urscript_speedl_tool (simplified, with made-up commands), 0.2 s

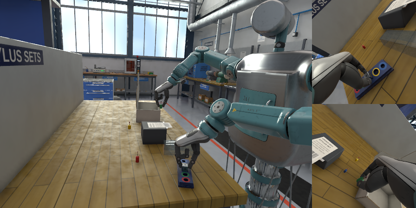R 39 228 1036, 0 100 0, -100 0 -8, 3, tips 16 34 124, 16 59 125, 7 45 63. L 113 328 563, 0 100 0, 99 0 -11, 7, tips 15 -30 124, 16 -59 125, 6 -45 63. Base. Camera 365, 1 21 98, 100 -5 0

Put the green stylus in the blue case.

right: speedl(in_tool([0.000, 0.000, 0.000, 0.00, 0.00, 0.00]), a=5)
right: rq_move(255)
right: set_thumb([0.000, 0.000, 0.000])
right: set_index([0.000, 0.000, 0.000])
right: set_middle([0.000, 0.000, 0.000])
left: speedl(in_tool([-0.003, 0.002, 0.016, 0.00, 0.00, 0.00]), a=5)
left: rq_move(255)
left: set_thumb([0.000, 0.000, 0.000])
left: set_index([0.000, 0.000, 0.000])
left: set_middle([0.000, 0.000, 0.000])
set_base([0.000, 0.000, 0.00])
